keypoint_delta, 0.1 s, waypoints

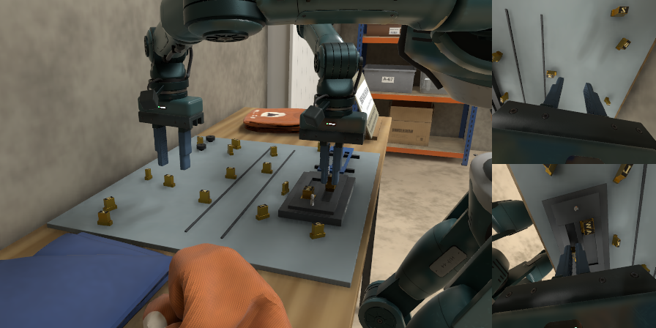R 153 292 736, 1 100 0, -94 0 34, 8. L -137 265 756, -1 100 1, -90 -1 44, 39. Base. Camera 355, 0 34 94, 100 1 0

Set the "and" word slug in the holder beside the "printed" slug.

R500504501496500501504500498 L500500500 B500500500
